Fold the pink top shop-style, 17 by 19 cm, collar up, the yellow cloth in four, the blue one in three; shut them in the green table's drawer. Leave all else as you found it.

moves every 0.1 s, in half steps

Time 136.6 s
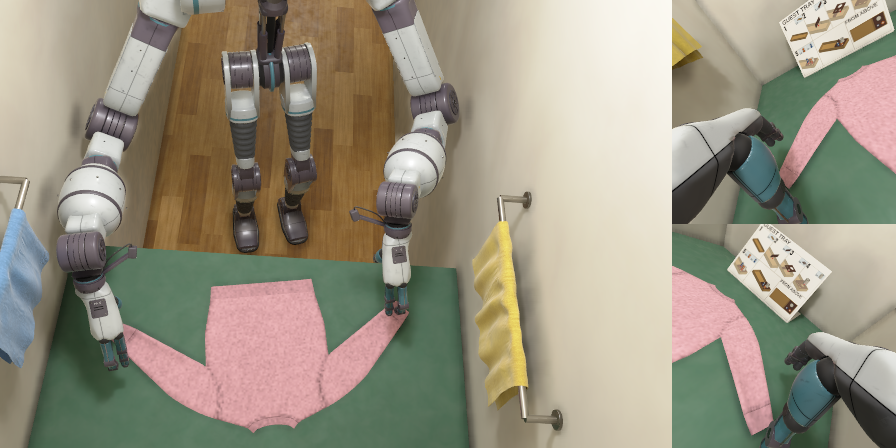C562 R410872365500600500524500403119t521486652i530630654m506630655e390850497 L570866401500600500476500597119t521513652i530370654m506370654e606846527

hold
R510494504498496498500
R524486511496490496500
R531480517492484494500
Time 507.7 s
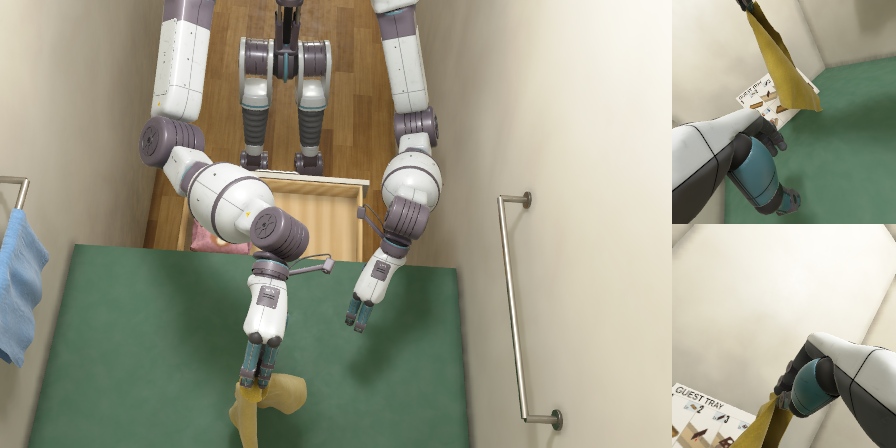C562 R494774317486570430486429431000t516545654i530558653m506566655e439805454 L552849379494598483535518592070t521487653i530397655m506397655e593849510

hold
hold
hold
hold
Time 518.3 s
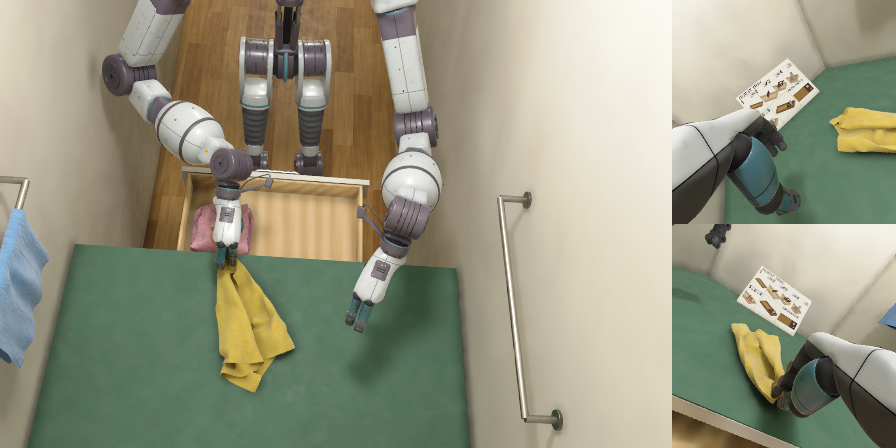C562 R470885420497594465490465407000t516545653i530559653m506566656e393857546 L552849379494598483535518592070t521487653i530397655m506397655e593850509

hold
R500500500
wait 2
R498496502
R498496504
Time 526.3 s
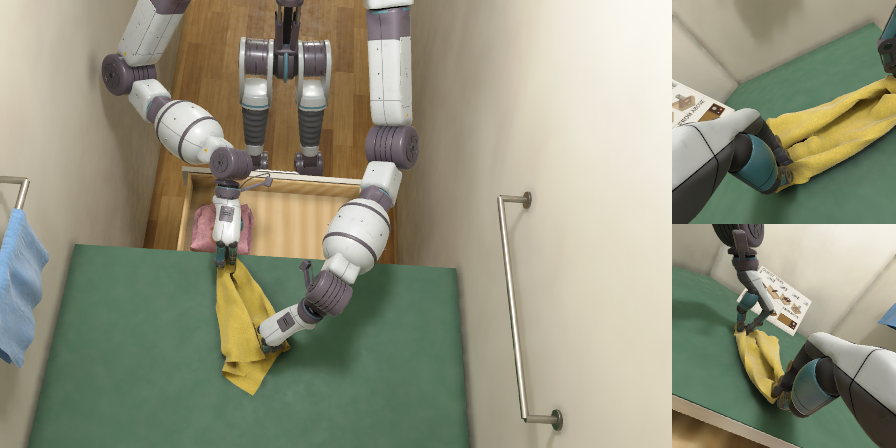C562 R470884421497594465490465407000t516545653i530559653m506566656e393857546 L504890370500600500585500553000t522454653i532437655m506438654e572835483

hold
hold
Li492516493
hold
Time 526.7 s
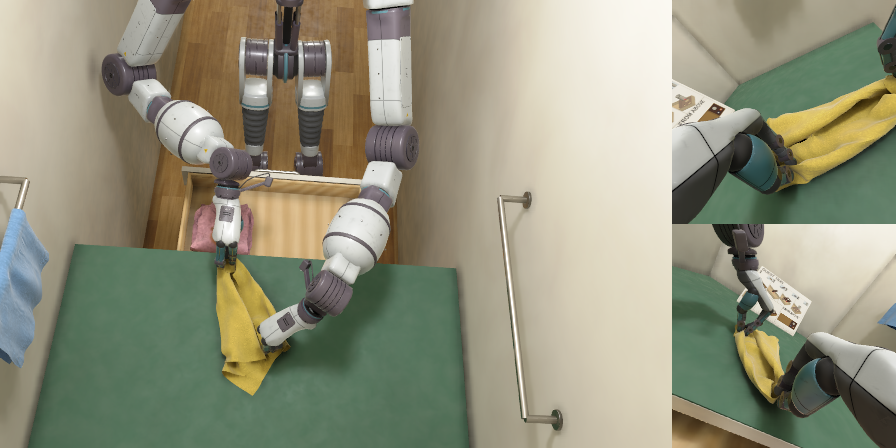C562 R470884421497594465490465407000t516545653i530559653m506566656e393857546 L505890370500600500585500553000t522453653i534438655m506440654e572835483

hold
Li502520492
hold
Lt505473490
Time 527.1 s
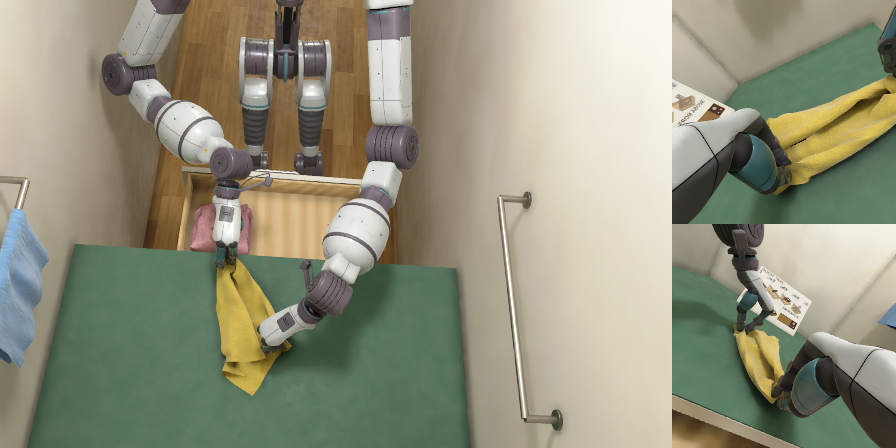C562 R470884421497594465490465407000t516545653i530559653m506566656e393857546 L505890370500600500585500553000t520454653i527436655m506439654e572835483

hold
Lm500508496
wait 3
Li501520491
hold
hold
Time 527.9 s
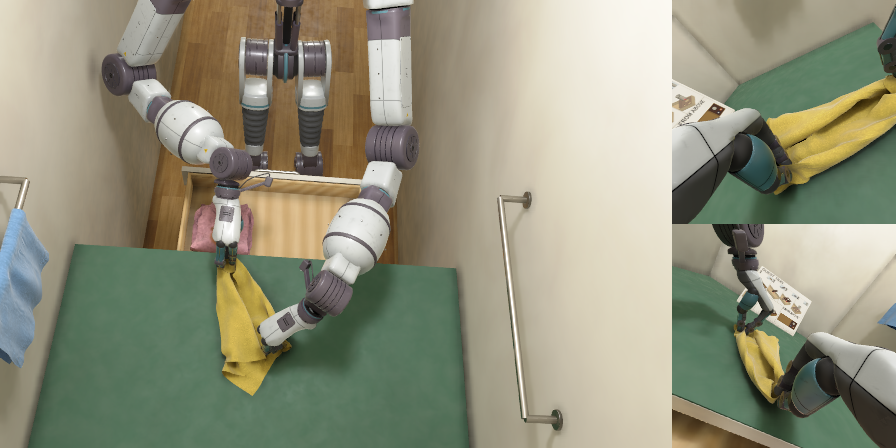C562 R470884421497594465490465407000t516545653i530559653m506566656e393857546 L505890370500600500585500553000t520453653i527435655m505439654e572835483

Lt504473490
hold
hold
Li501522491
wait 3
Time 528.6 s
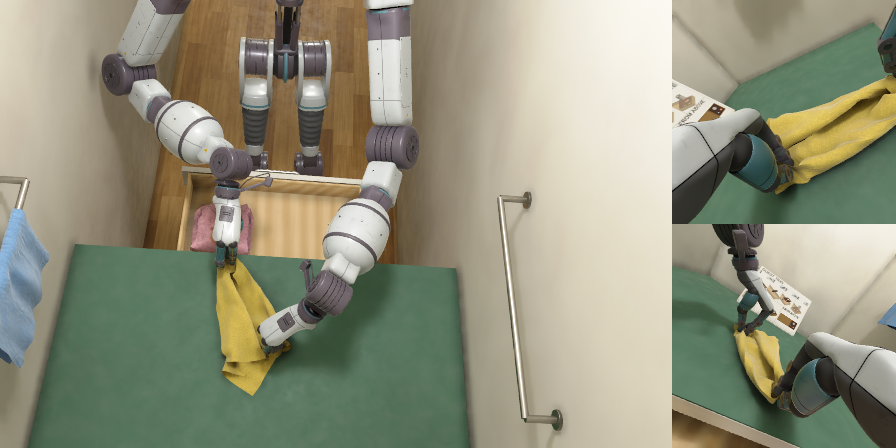C562 R470884421497594465490465407000t516545653i530559653m506566656e393857546 L505890370500600500585500553000t522453653i531435656m505439654e572835483

L502490500m501508496
L504478502500498500500
L506470502
L506468504500496502500t502473489
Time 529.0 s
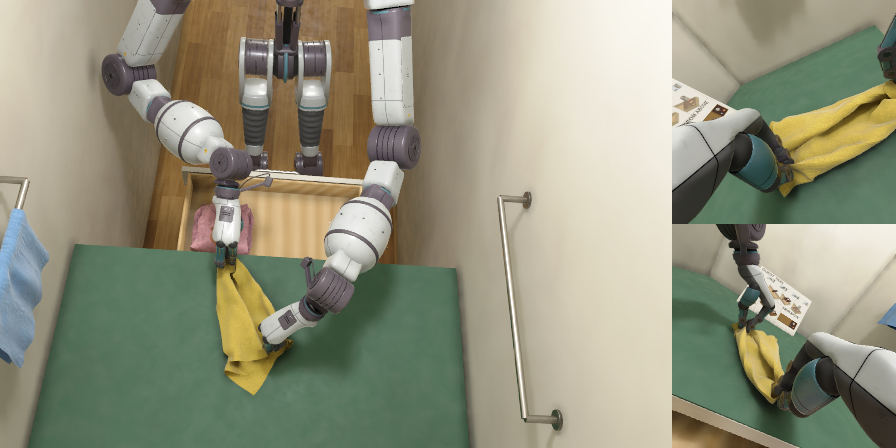C562 R470884421497594465490465407000t516545653i530559653m506566656e393857546 L505886370500600500584500554000t522453653i532436656m505440654e574835484

L510466504500496502500
L514466505500496500500
L518466507498492502500
L520466511498492504500
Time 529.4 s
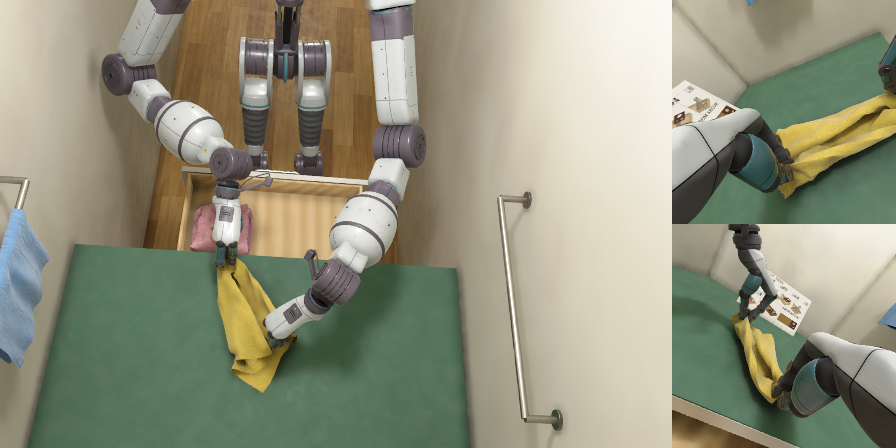C562 R470884421497594465490465407000t516545653i530559653m506566656e393857546 L508878371499600499582502557000t522453653i532436656m505440654e578836485

L523470513498492504500
L527470513498490504500
L527478515498492504500
L527480513498494504500
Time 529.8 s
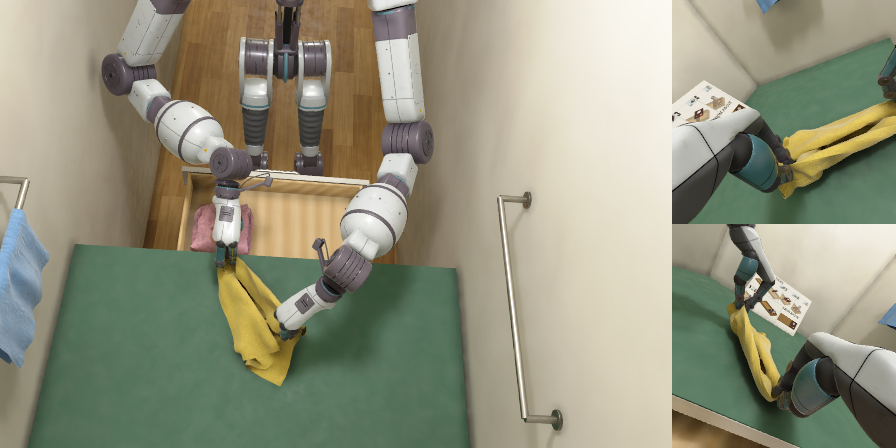C562 R470884421497594465490465407000t516545653i530559653m506566656e393857546 L513872374496600496578505562000t522453653i532436656m505440654e584838490

L525484513498494504500
L522488511498494502500
L514494507
hold
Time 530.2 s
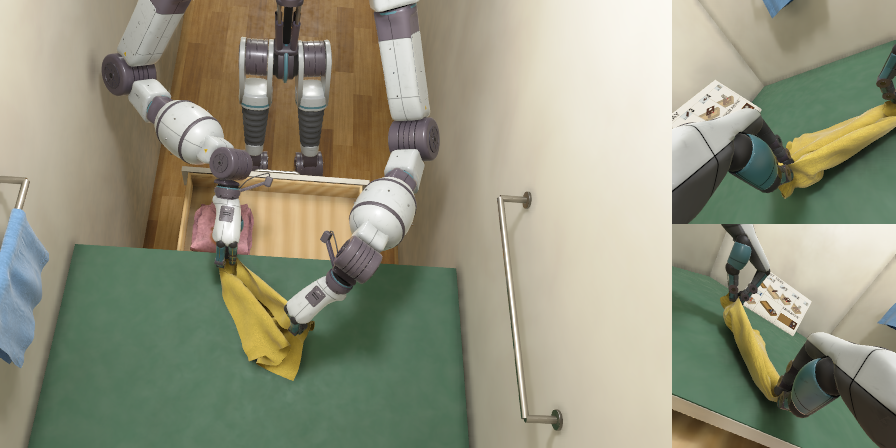C562 R470884421497594465490465407000t516545653i530559653m506566656e393857546 L518869376495600494575507565000t522453653i532436656m505440654e588840493

hold
L498500500
hold
hold
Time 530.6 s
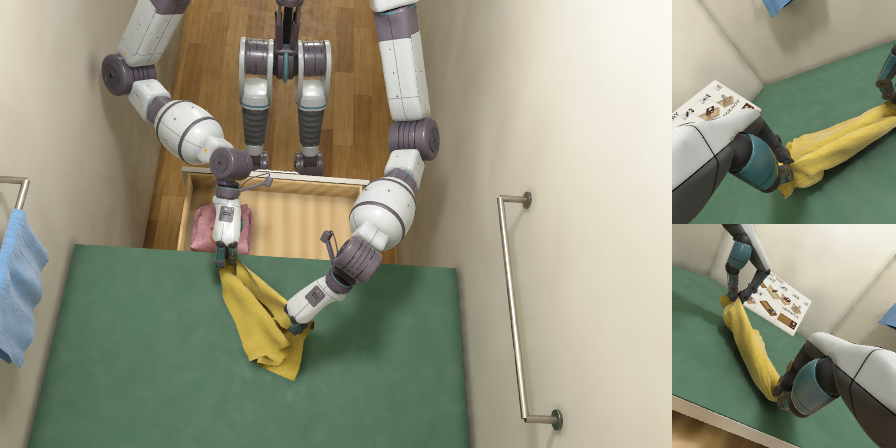C562 R470884421497594465490465407000t516545653i530559653m506566656e393857546 L518869376495600495576507565000t522453653i532436656m505440654e588840493

hold
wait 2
R498490494 L502492498500498502500
R496480488 L504486496498496504500
R497474486 L506484494498496504500
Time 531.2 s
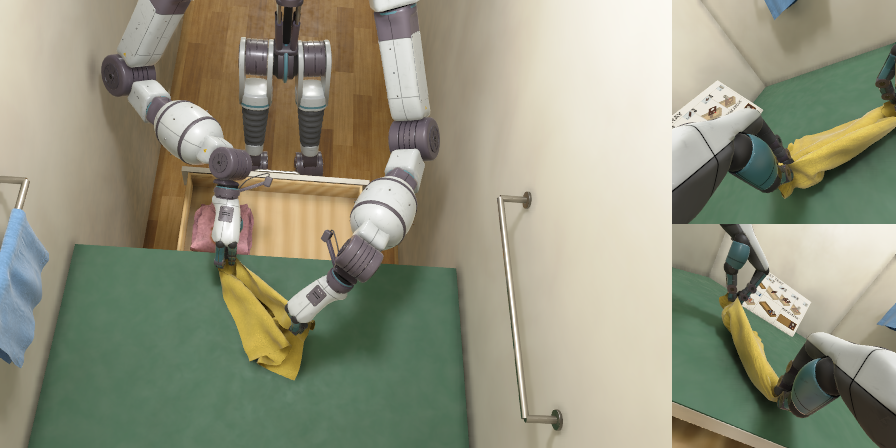C562 R469883420497594465490465407000t516545653i530559653m506566656e393857544 L518868376494600494575508566000t522453653i532436656m505440654e588840494

R497476486500502502500 L506488494498494504500
R495474484 L506484494496494504500
R495472482 L506482494496494504500
R495468480498500500500 L508480492496494504500
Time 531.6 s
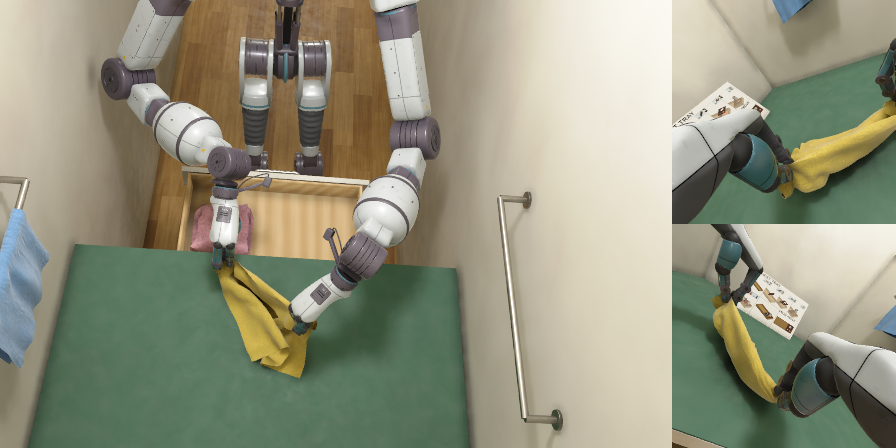C562 R468876416496594465489465407000t516545653i530559653m506566656e393856541 L519864375491599491571512569000t522453653i532436656m505440654e589840494

R495466478 L508478492496494504500
R495464476500502500500e499492470 L508476490496492504500
R495460474500502500500e499490466 L508474490496492504500
R495456470e499490466 L508472488496490504500
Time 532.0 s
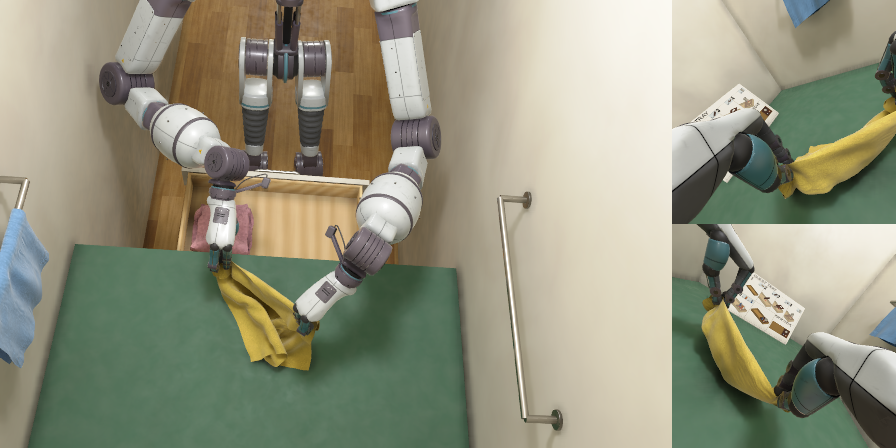C562 R467869411496593464488464407000t516545654i530558653m506566656e393855534 L521860373489599488568516572000t522453653i532436656m505440654e590840495

R495458470498500500500e501492464 L508474488494490504500
R493452464 L509470486494490506500
R494452462 L511466486494488506500
R494446458498498500500 L509458482492488506500
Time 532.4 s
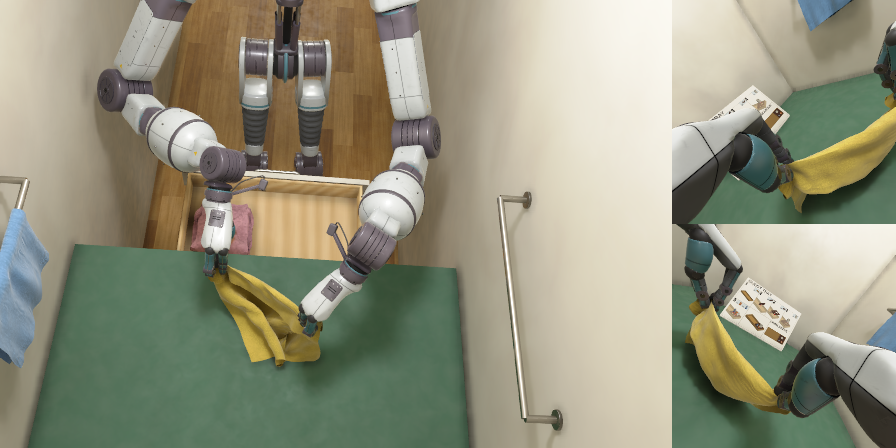C562 R466860404496593464488463408000t516545654i530558653m506566656e394853526 L523854370487598483561521576000t522453653i532436656m505440654e590841495

R494448458 L509462484494488504500
R494450454498496502500 L509462482494486504500
R494448450498496500500 L507456480494486504500
R494448450498496500500e496472450 L507456480494486504500
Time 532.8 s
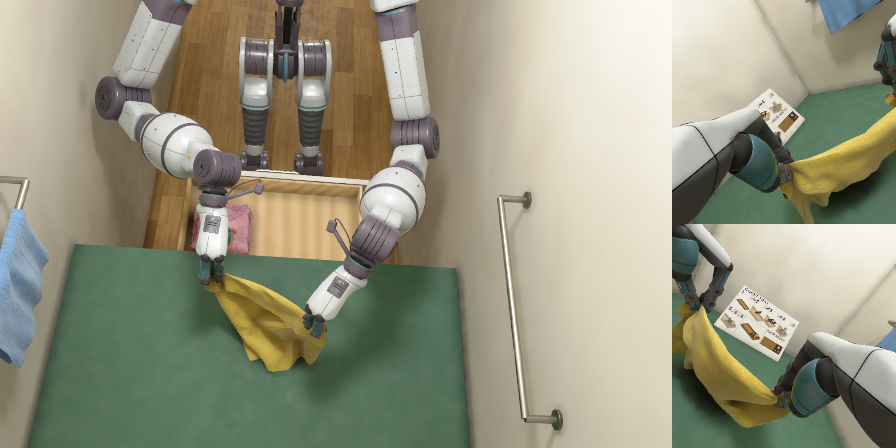C562 R465847393496592462491462408000t516545654i530558653m506566656e395849516 L525843365485596477552528581000t522453653i532436656m505440654e589840494

R494448448498494500500 L507454478494486504500
R494448446498494500500 L505454478494486504500
R496450448498494500500 L505458478494486502500
R496450448498494500500 L505458476494486502500
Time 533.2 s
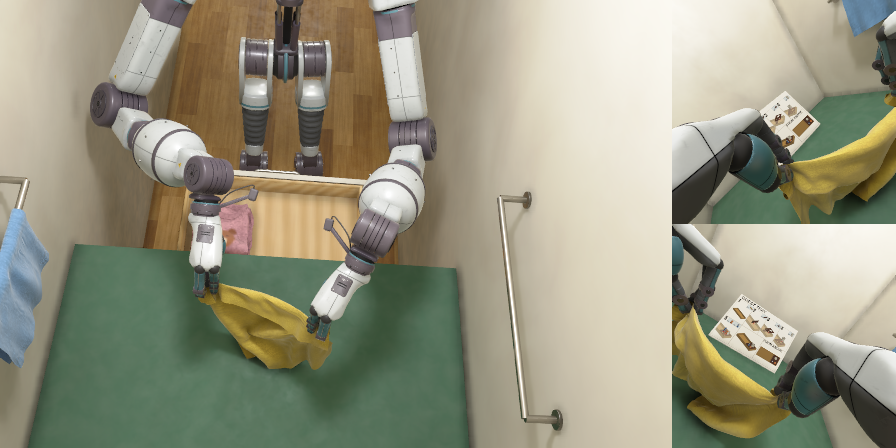C562 R464836381498592461495461408000t516545653i530558653m506566656e395843505 L526833360486595471542532585000t522453653i532436656m505440654e586838491

R496450446498494500500 L505456476494486502500
R496452446498494500500 L503460476494488502500
R496454448498494500500 L503462476494488502500
R496458450498494500500 L503462476494488502500
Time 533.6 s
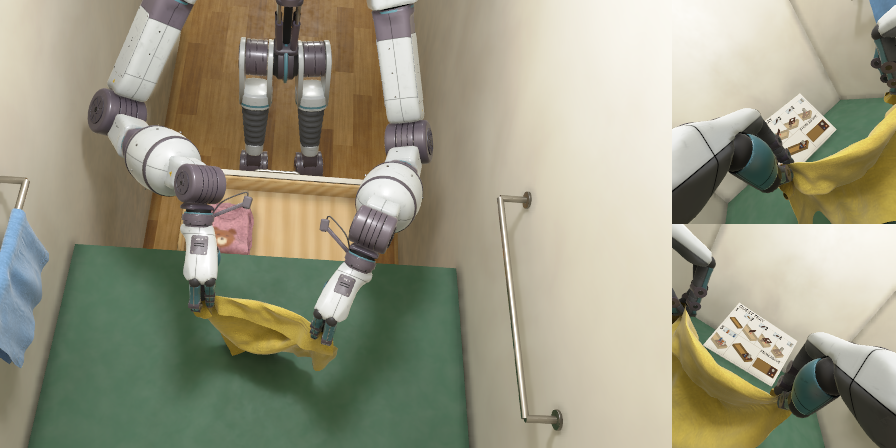C562 R463827371499592460498460408000t516545653i530558653m506566656e397836494 L527825355487593466534536587000t522453653i532436656m505440654e583836488

R498460452498494500500 L503462478496488502500
R498462454496494500500e501470464 L501466478496490502500
R498464456496494500500 L501468478496490500500e503480480
R498470458498494500500 L501470480496490500500e519472479
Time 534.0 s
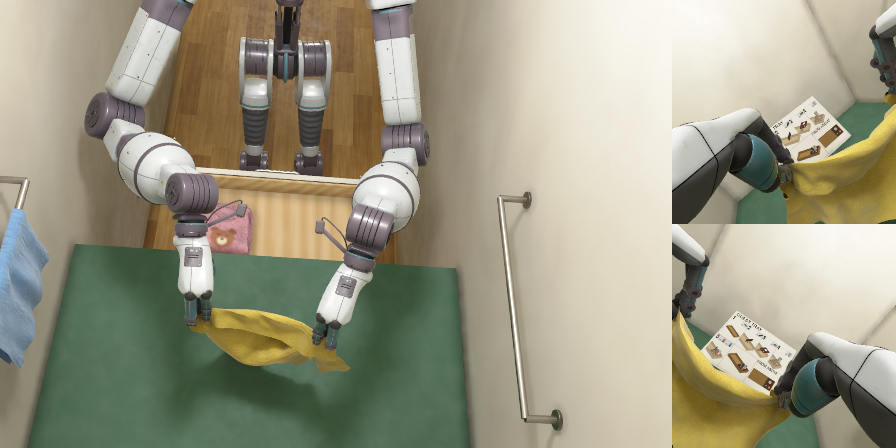C562 R463817359501591459503459409000t516545653i530558653m506566656e398830486 L527817349489592462526539588000t522453653i532436656m505440654e581833483

R500470462 L503470482496492500500e513476480
R499474466498496500500 L501476482498492502500e497484484
R499476468498494500500 L499480484498492502500e489488486
R497476470498494498500 L499478484498494500500e488490488
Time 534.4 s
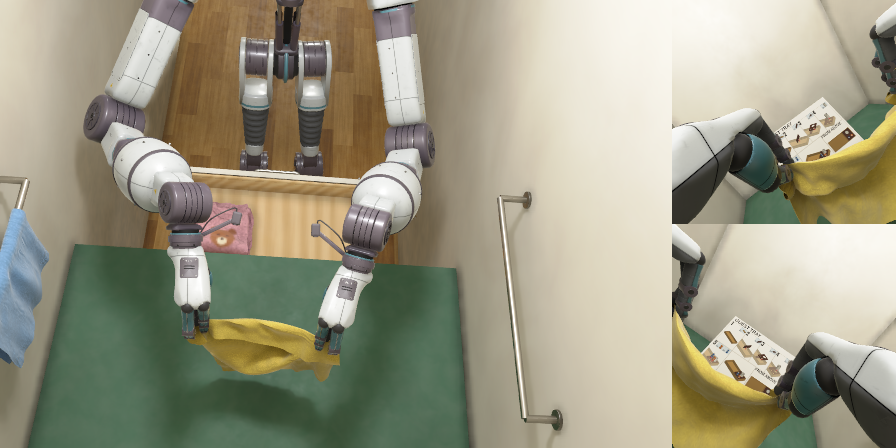C562 R463811351502591458507458409000t516545653i530558653m506566656e399825480 L528812345491591460520541589000t522453653i532436656m505440654e582829480

R497478472500496498500 L499478486498494500500e490488488
R499484474500496500500 L498484488498494500500e498486488
R501482476498496500500 L500484488e506482488
R501484478498496500500 L502484488498496500500e513480486
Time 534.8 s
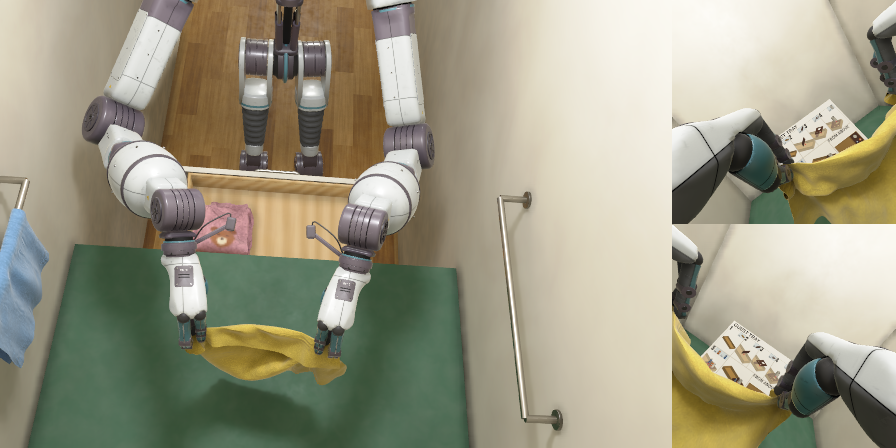C562 R462807345504591458509458410000t516545653i530558653m506566656e400821476 L528807342492591458517542589000t522453653i532436656m505440654e581825477

R501486480498496500500 L502486490e512482488
R500494488 L500492494500498500500e506488492
Le502494496
hold
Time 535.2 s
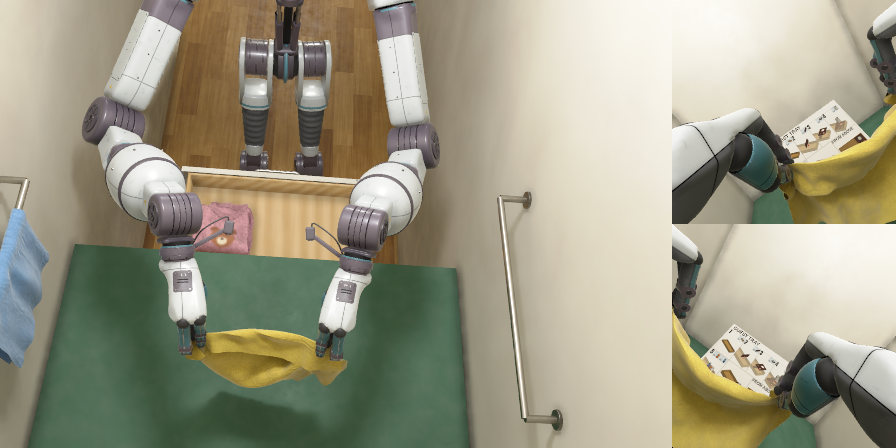C562 R463805342505590457511457410000t516545653i530558653m506566656e401819475 L528805341493590458515543589000t522453653i532436656m505440654e583822475

hold
L500498500
R500498500
R500500498 L500502498
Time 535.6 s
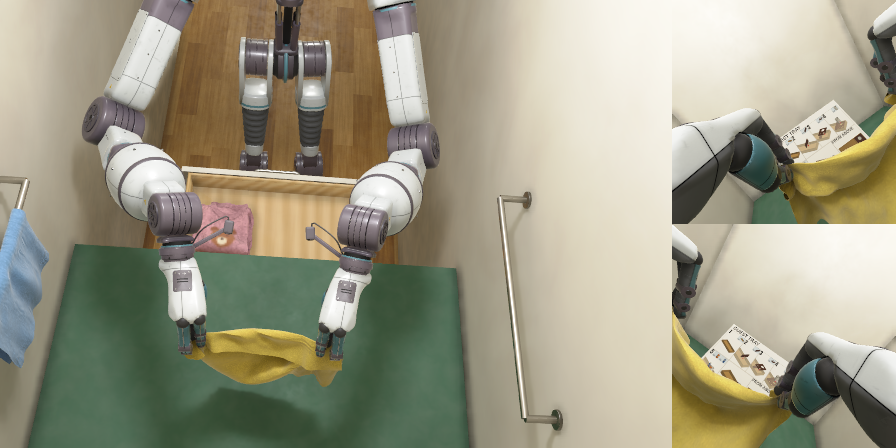C562 R463805342505590457511457410000t516545653i530558653m506566656e401820475 L528805341493590458515543589000t522453653i532436656m505440654e583822475

R500502498 L500502496
hold
hold
R500500500
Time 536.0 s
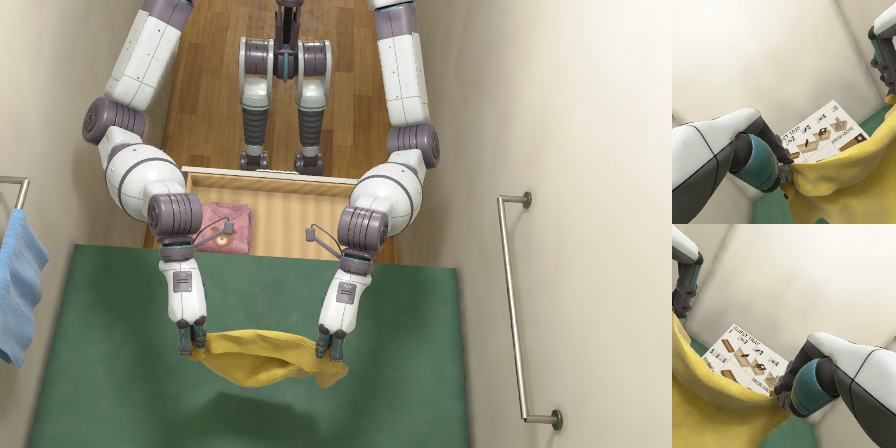C562 R463805342505590457511457410000t516545653i530558653m506566656e401820475 L528805340493590458515543589000t522453653i532436656m505440654e583822475

hold
hold
hold
hold
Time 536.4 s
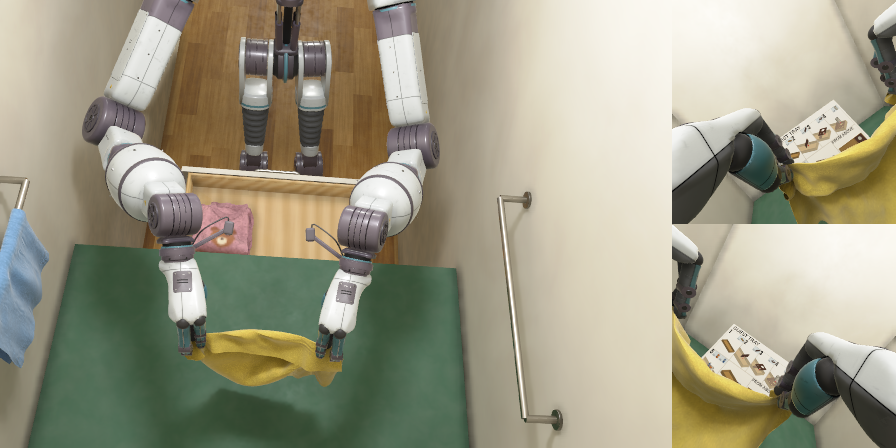C562 R463805342505590457511457410000t516545653i530558653m506566656e401820475 L528805340493590458515543589000t522453653i532436656m505440654e583822475

hold
hold
hold
hold
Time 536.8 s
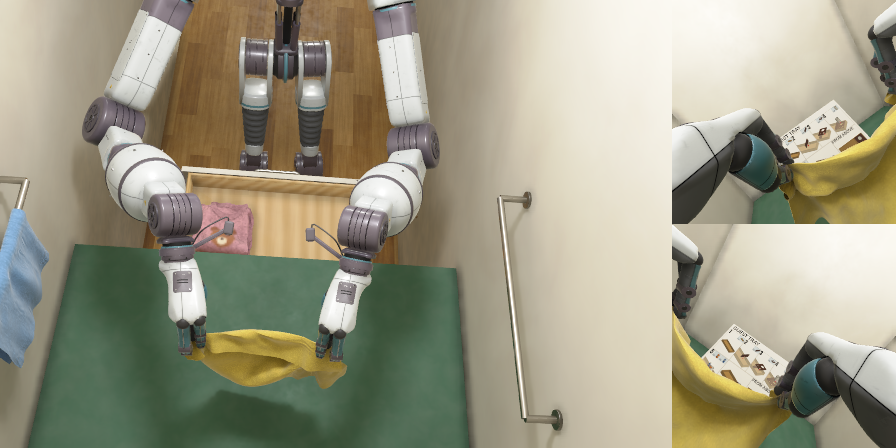C562 R463805342505590457511457410000t516545653i530558653m506566656e401820475 L528805340493590458515543589000t522453653i532436656m505440654e583822475

hold
hold
hold
hold
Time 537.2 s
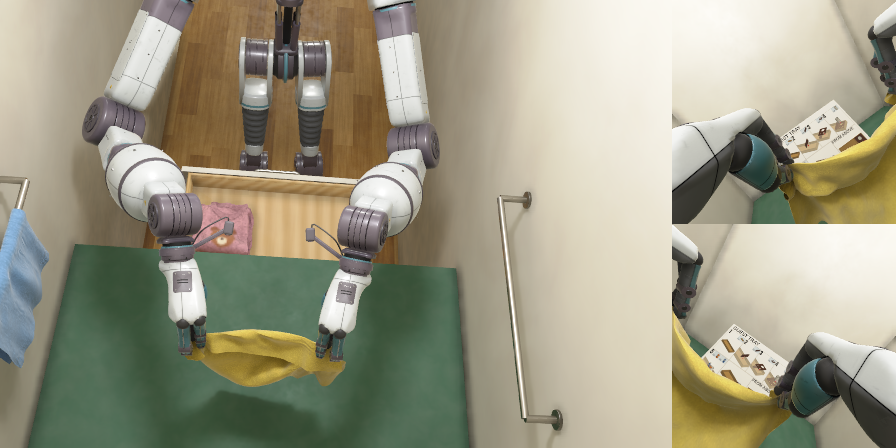C562 R463805342505590457511457410000t516545653i530558653m506566656e401820475 L528805340493590458515543589000t522453653i532436656m505440654e583822475

hold
hold
hold
hold
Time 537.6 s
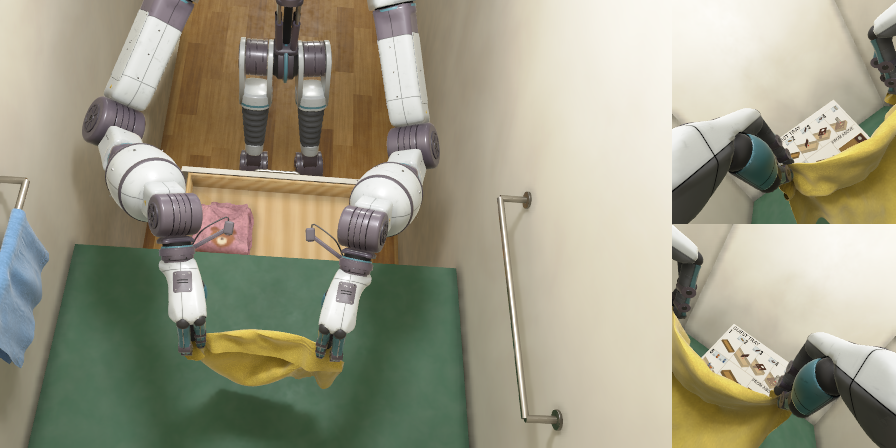C562 R463805342505590457511457410000t516545653i530558653m506566656e401820475 L528805340493590458515543589000t522453653i532436656m505440654e583822475

hold
hold
hold
hold
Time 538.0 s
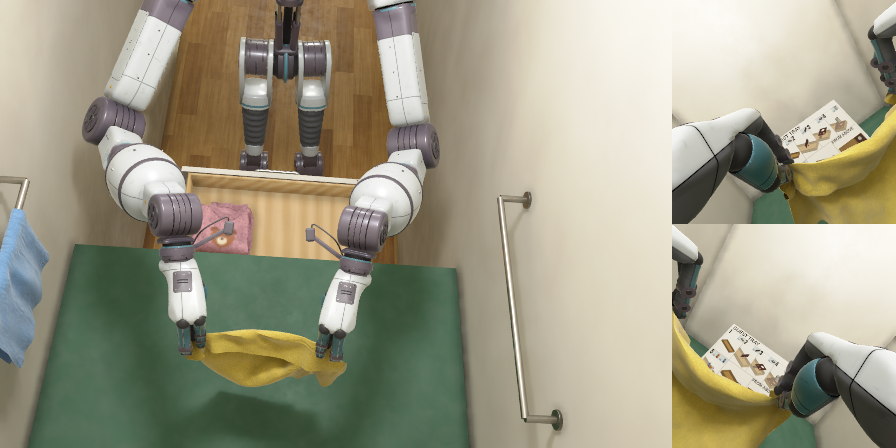C562 R463805342505590457511457410000t516545653i530558653m506566656e401820475 L528805340493590458515543589000t522453653i532436656m505440654e583822475

hold
hold
hold
hold
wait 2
